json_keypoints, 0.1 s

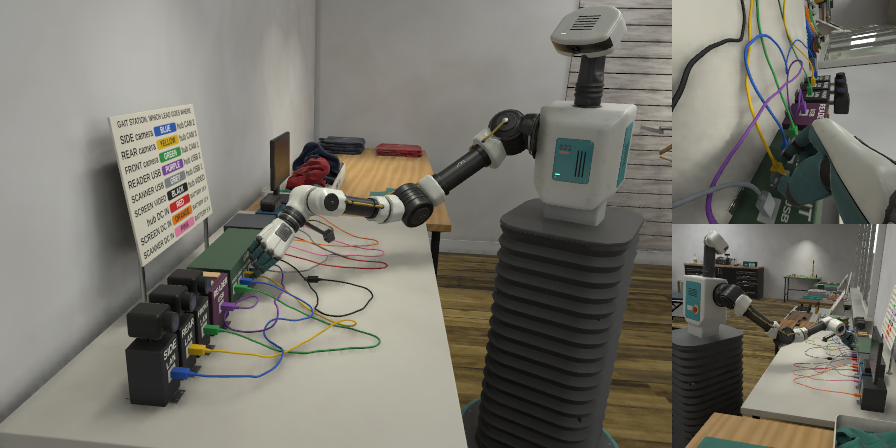R 644 -557 852, 39 -54 -75, 81 58 0, 2, tips 17 34 123, 17 57 125, 6 45 63, -10 43 56, -22 42 51. Base. Camera 1482 283 1325, -78 -56 -28, -59 81 2
{"arm": {"points": [598.2, -492.5, 941.5, 635.5, -563.5, 851.6, 653.3, -550.8, 851.7], "thumb": [17.0, 34.3, 123.4], "index": [17.0, 57.4, 124.7], "middle": [6.4, 44.9, 62.8], "ring": [-10.1, 43.3, 55.8], "little": [-21.9, 41.9, 51.1]}, "base": [0.0, 0.0, 0.000]}

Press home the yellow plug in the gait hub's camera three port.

{"arm": {"points": [599.0, -495.0, 940.2, 635.5, -566.8, 850.6, 652.0, -555.4, 850.5], "thumb": [19.3, 65.7, 108.4], "index": [22.2, 26.9, 107.6], "middle": [6.4, 44.9, 62.7], "ring": [-10.2, 43.6, 55.5], "little": [-21.3, 41.2, 51.2]}, "base": [0.0, -0.1, 0.000]}
